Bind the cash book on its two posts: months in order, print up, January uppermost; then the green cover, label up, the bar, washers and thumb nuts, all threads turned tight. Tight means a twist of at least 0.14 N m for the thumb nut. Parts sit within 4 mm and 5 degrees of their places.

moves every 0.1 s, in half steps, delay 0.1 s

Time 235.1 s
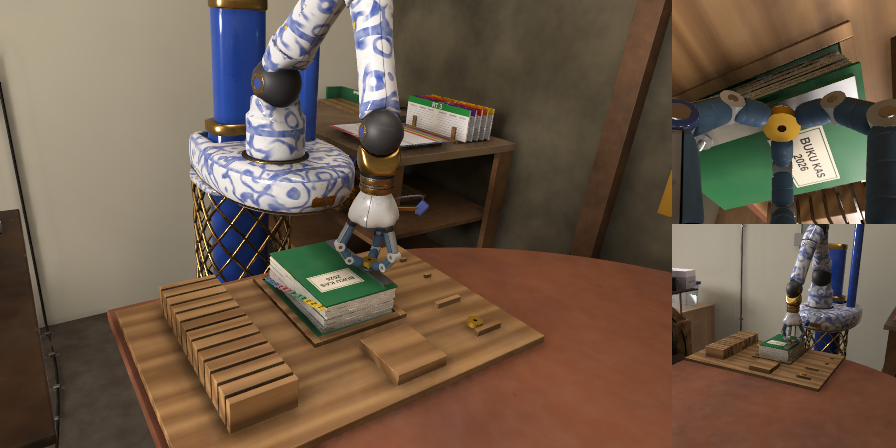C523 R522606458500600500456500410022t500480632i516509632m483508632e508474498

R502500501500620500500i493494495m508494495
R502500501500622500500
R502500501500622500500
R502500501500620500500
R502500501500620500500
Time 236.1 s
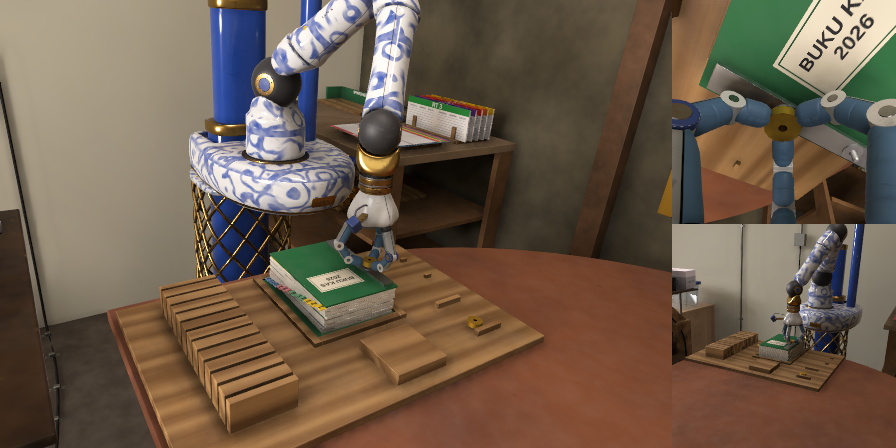C523 R522606459501600500452500588022t500481632i517509632m484509632e526481511

R501500496500528500500
hold
hold
R501500498499496502500t500504498i494496497m505495497
R501500498499486502500t500501499i498499499m502498499
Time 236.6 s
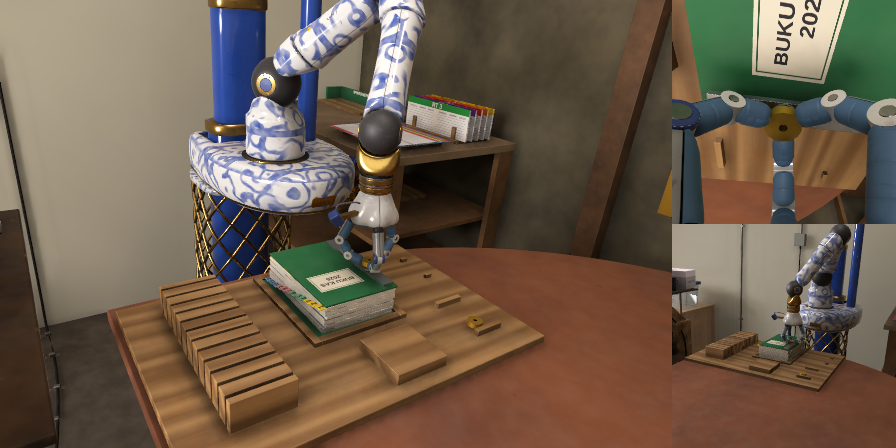C523 R523606459501600500483500599022t500481632i517509632m484509632e529483512

R501500498500446500500t500499500i501500500m499500500
R499500497500404500500t500499500i501500500m499501500
R501500498500382500500t500498500i501500500m498501500
R500500500500376500500t500497500i502501500
R500498500500376500500t500494500i505503500m495504500
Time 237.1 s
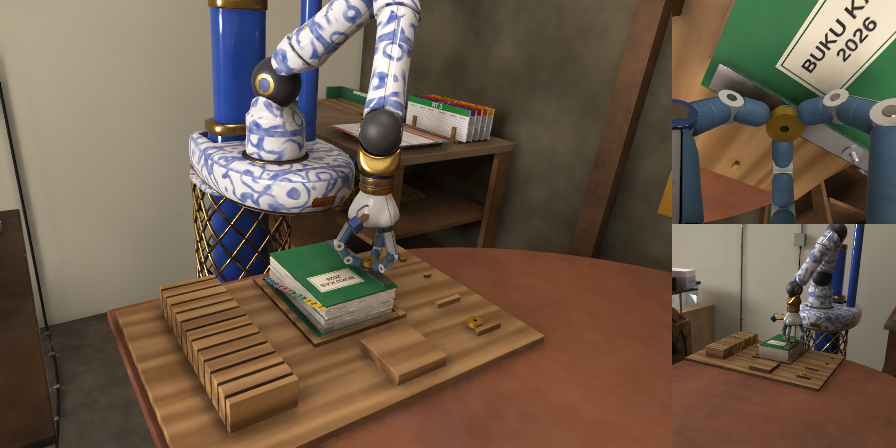C523 R523606458500600500432500574026t500479632i518510632m482509633e524480509

R498498499500378500500t500494500i507504499m493505499
R500500500500378500500i505503500m494504500
R500500500500378500500m497502500
R500498500500378500500
R500498500500380500500i500501500
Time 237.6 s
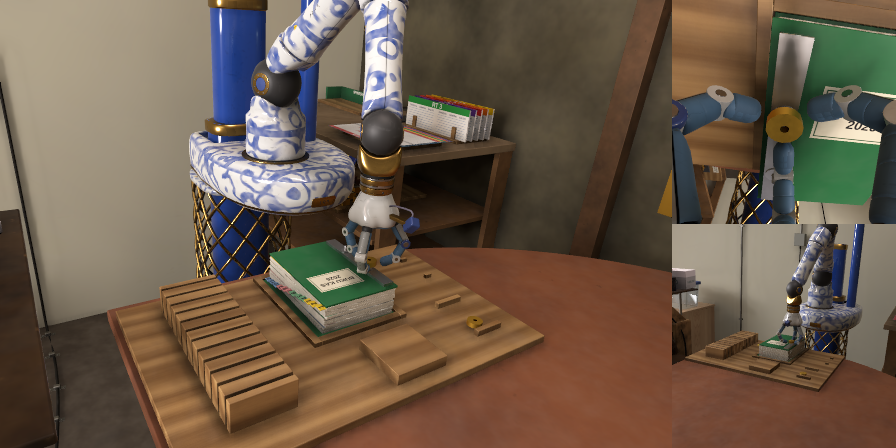C523 R523606458500600500404500472040t500472632i525514632m475514632e515476503

R500500500500380500500
R500500500500380500500
R500500500500378500500
R500500500501378498500
R500500500501378498500
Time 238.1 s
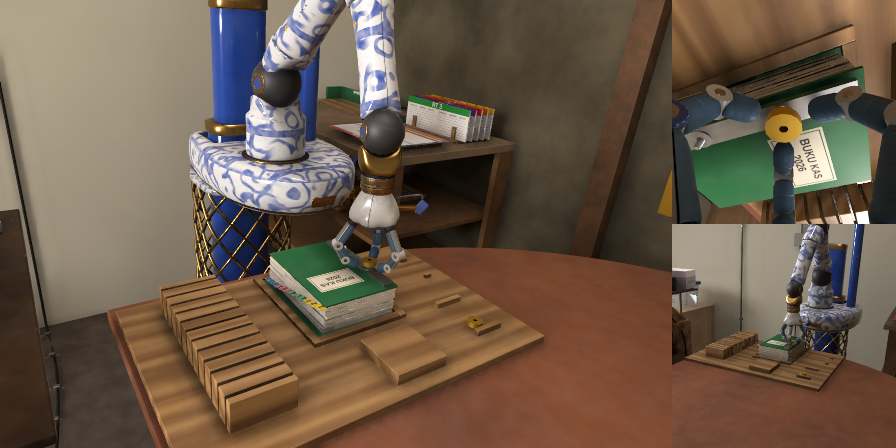C523 R523606458499600500481500402041t500472632i525514632m475514632e507474498

R499498502500380500500
R499498502500380500500
R500500500500380500500
R500500500500380500500
R500500500500380500500
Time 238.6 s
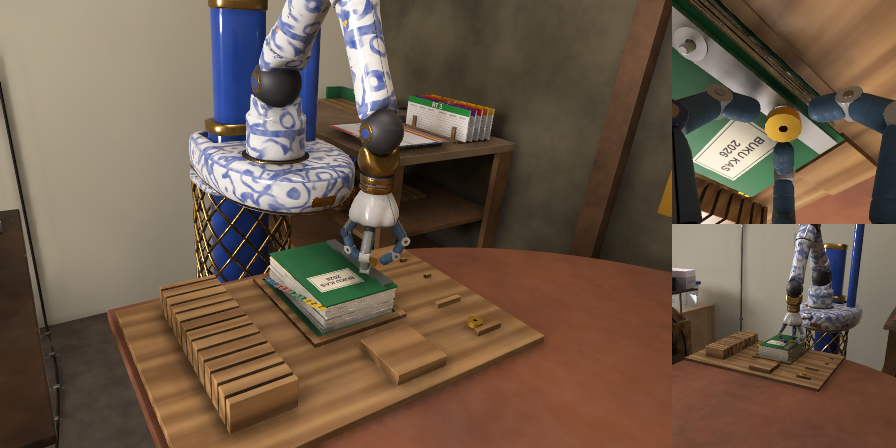C523 R523606459500600500579500439041t500472632i525514632m475514632e498473492

R500500500500380500500
R498500499500378500500
R498500499498378499500
R500500500500380500500
R500500500500380500500
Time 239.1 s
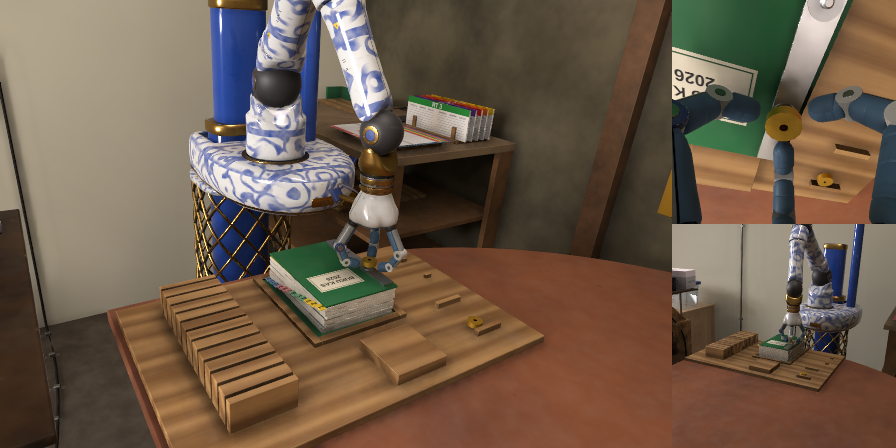C523 R523606459500600500590500543041t500472632i525514632m475514632e489474486

R500500500500380500500
R499500502500380500500
R500498500500380500500t500503500i498499500m502499500
R500500500500378500500t500505500i496498500m504498500
R500500500499378497500m504498500
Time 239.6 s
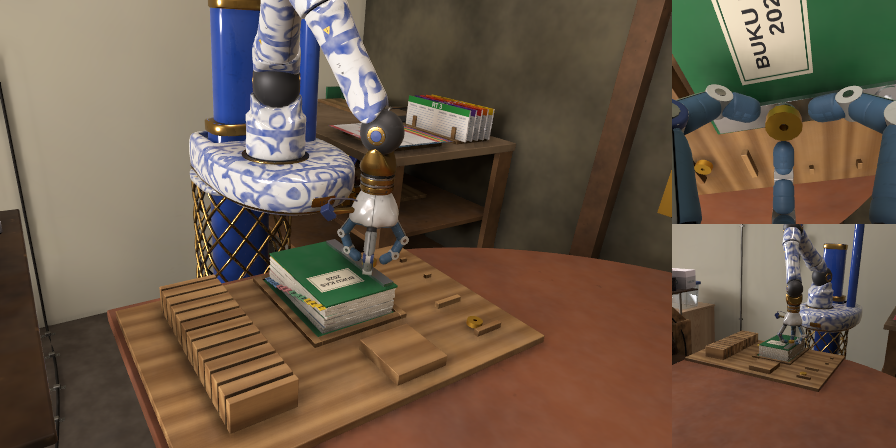C523 R523606459499600500504500600040t500472632i525514632m475514632e479478481

R500500500499380497500t500503500i496498500m504498500
R498500499500388500500t500502500i496498500m504498500
R500500500500428500500t500502500i496497500m504498500
R500500500500474500500t500503500i496497500m504498500
Ri496497500m502499500
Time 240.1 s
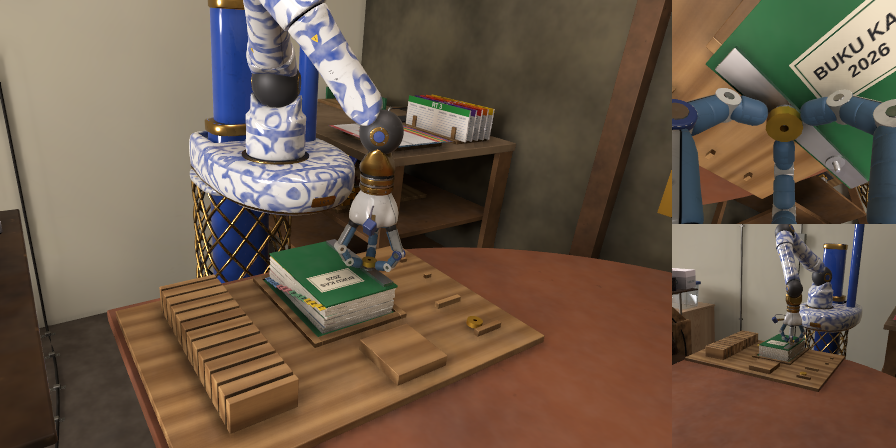C523 R523606458500600500420500560028t500478632i519511632m481511632e470483475

Rt500503501i501500500m499500500
Rt500503501i501501500
Rt500500499i497499499m503498499
R500500500500510500500t500502497i493496496m507496496
R500500500500550500500t500503497i491495495m508496496
R500500500500594500500i493496496
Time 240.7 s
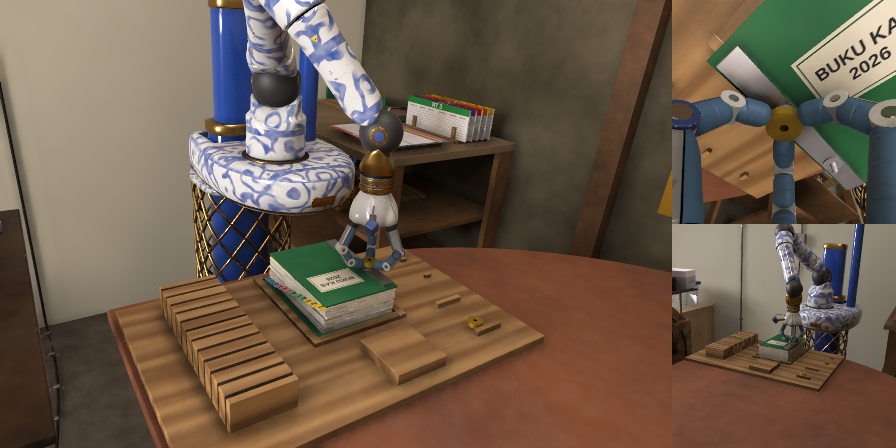C523 R523606459500600500421500561024t500480632i517510633m482510633e471483476

R500498500500616500500
R500498500500622500500t500504498i492496496m507495496
R498498499500622500500i491496495m508495495
R498500499502622501500t500505497
R498500499502622501500m508495495
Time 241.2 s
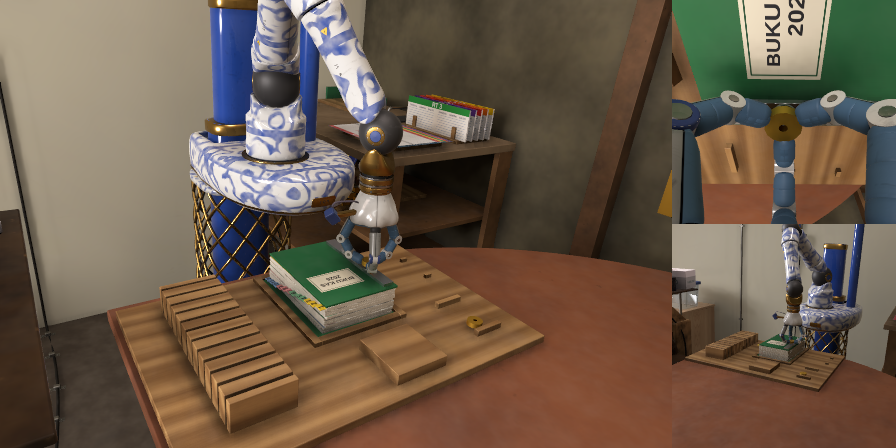C523 R522606459500600500506500600022t500481632i516509632m484510632e479478481

R500498500502622501500
R499498502500622500500i492495495
R499500502500622500500
R499500502500622500500
R499498502502622501500
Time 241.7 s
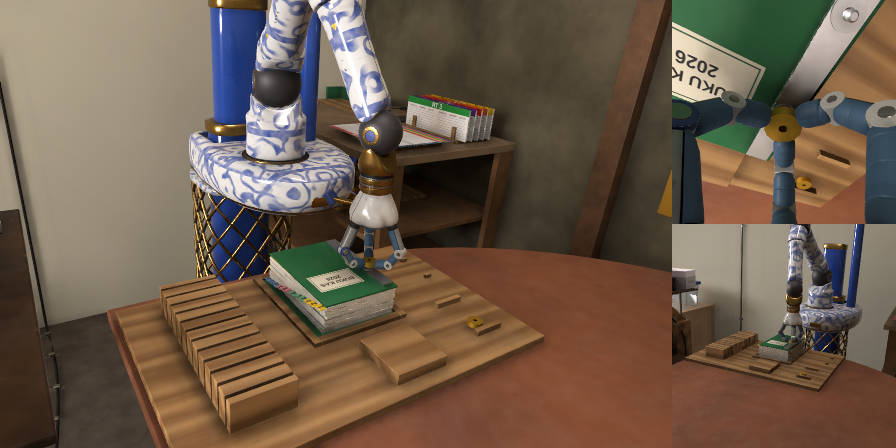C523 R523606459500600500592500540022t500481631i516509632m483510632e489474486

R499498502502620501500
R499500502500622500500
R499500502500622500500
R499500502500622500500
R499500502502622501500
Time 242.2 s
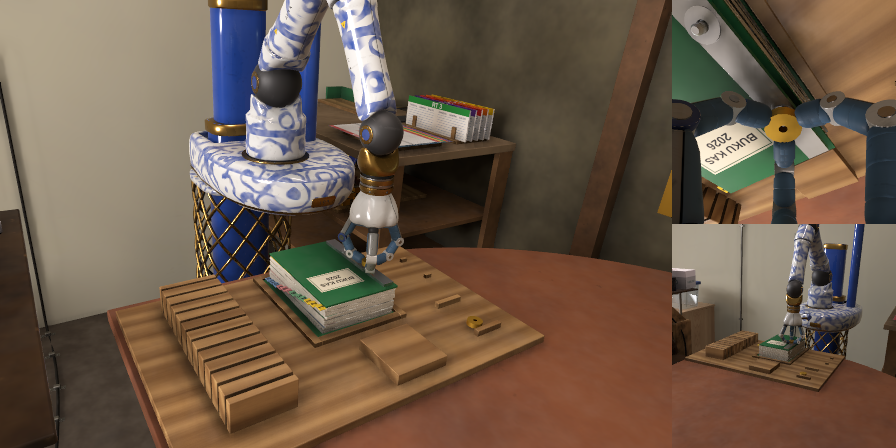C523 R523606459500600500577500436022t500481631i516509632m483510632e498473492

R501500503502620501500
R501500503500620500500
R501500503500622500500
R501500503500622500500
R501500503500620500500m508494495
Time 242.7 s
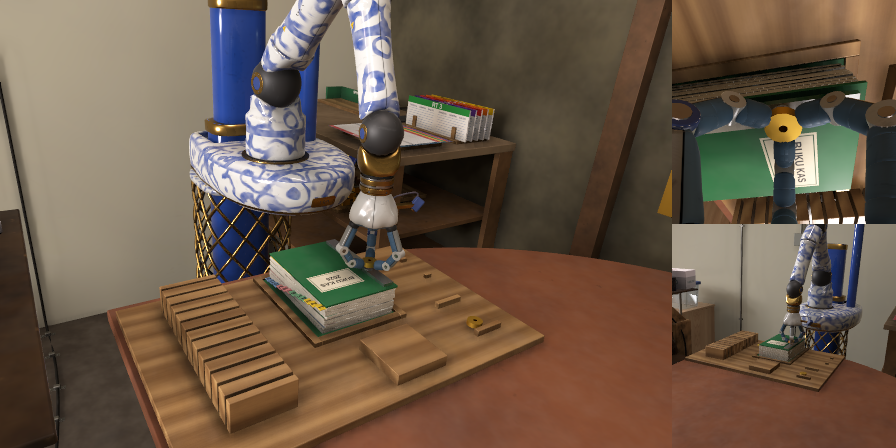C523 R523606458500600500478500402022t500481631i516509632m484510632e506474497

R502500501500620500500
R502500501500622500500
R502500501500622500500
R502500501500622500500
R502500501502622501500
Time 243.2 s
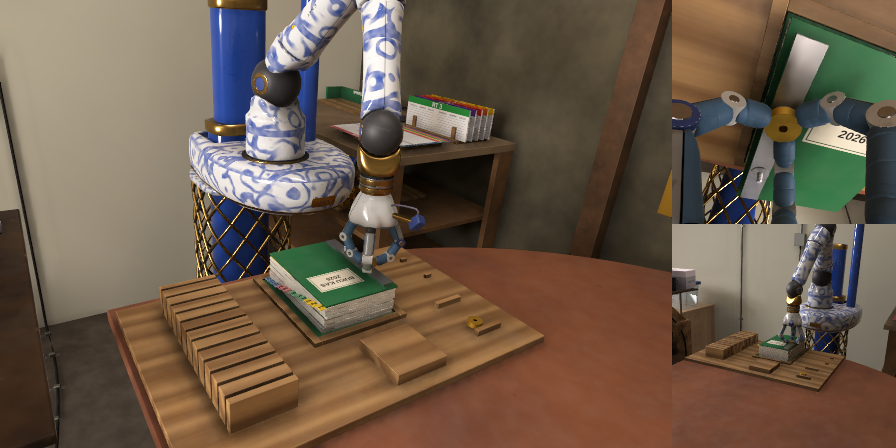C523 R522606458500600500403500475022t500481631i516509632m483510632e515476503

R500500500502620501500
R500500500500620500500
R500500500500622500500
R501500498500622500500
R501500498502612501500
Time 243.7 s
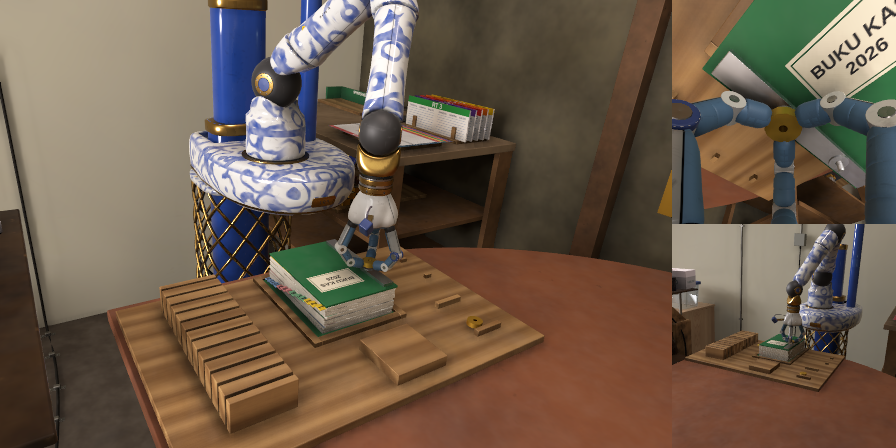C523 R522606459500600500434500575022t500481631i516509632m483510632e525480509

R500500500502572501500
Rm508493494
R499500497500504500500
hold
Rt500503498i494496496m506495496
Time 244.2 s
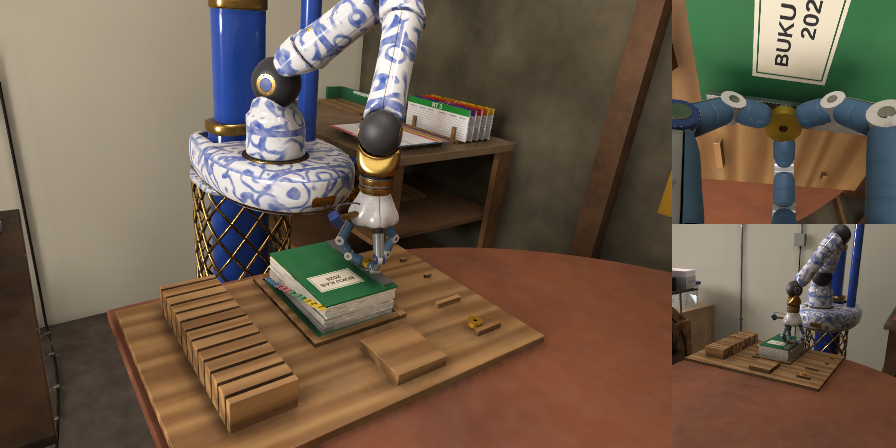C523 R522606459501600500482500598022t500481631i516509632m483510632e529483512

Rt500501500i498498499m502498499
R498500499499488502500t500499500i501500500m499500500
R500500500499446502500i501500500m499500500
R499502502500402500500t500498500i501500500m499501500
R499502502502382501500t500497500i502500500m498501500
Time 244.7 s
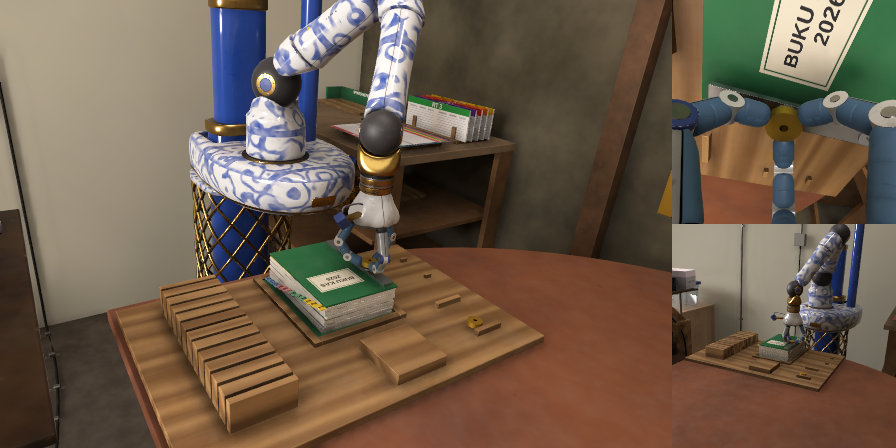C523 R523606458500600500459500591025t500480632i518511633m482510633e528482512

R499500502500378500500t500493501i506503500m495503500
R499500502500378500500t500491502i507504500m494503500
R499498502500378500500t500495501
R500498500500378500500t500498500
R500500500500378500500i501501500m499501500
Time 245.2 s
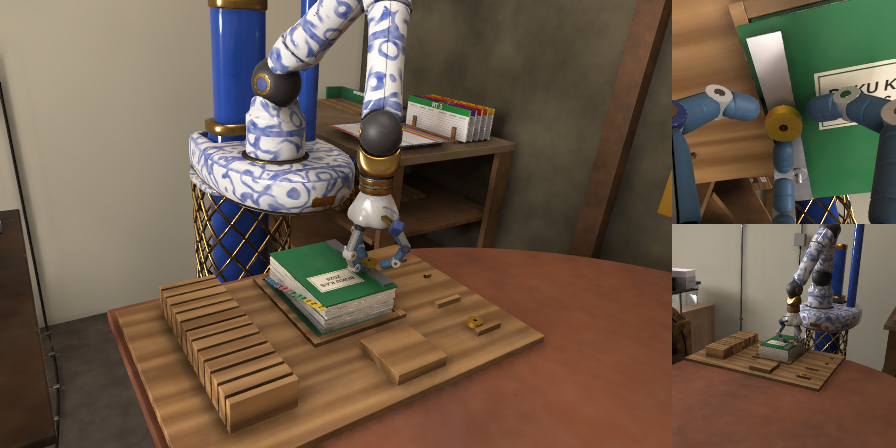C523 R522606459500600500400500505040t500471633i524514633m476513633e519477505

R500500500500378500500
R500500500500380500500
R500498500500380500500
R500498500500378500500
R500500500500378500500
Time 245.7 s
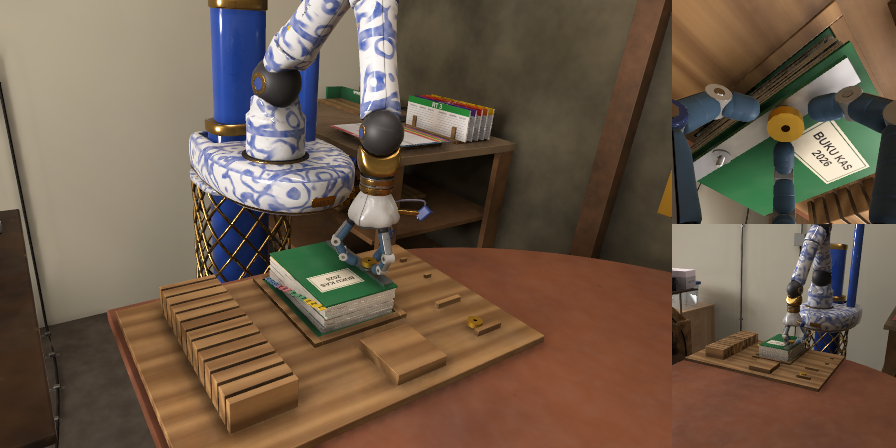C523 R522606459500600500450500413041t500471633i525514633m475514633e510474500

R500500500500380500500
R500500500500380500500
R500498500500380500500
R500498500500378500500
R497500501500378500500
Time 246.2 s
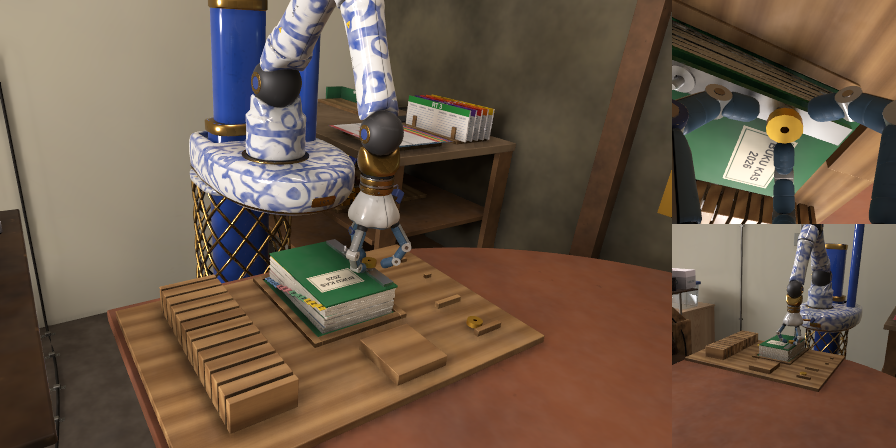C523 R523606459500600500555500416041t500471633i525514633m475514633e501473494

R499500502500378500500
R500500500500380500500
R500500500500380500500
R500500500500380500500
R500500500500380500500
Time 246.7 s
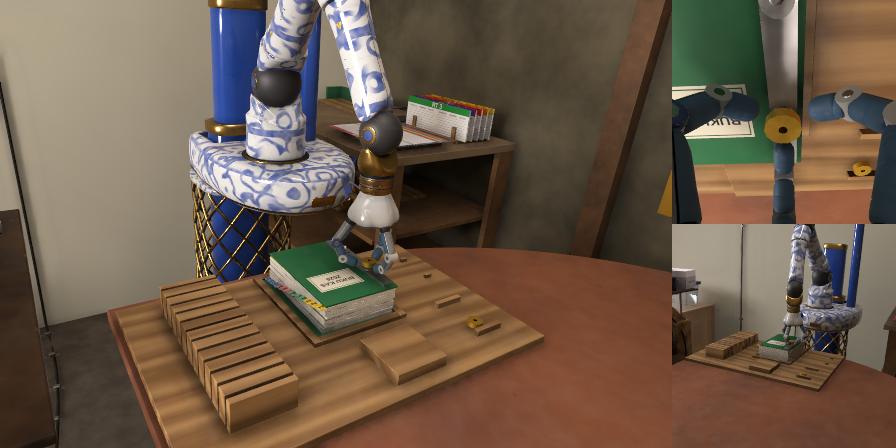C523 R522606459500600500599500511041t500471633i525514633m475514633e492474489

R500500500500378500500
R498500499500378500500
R498498499500378500500
R500500500500380500500
R500500500498380499500t500504500i497499500m503499500
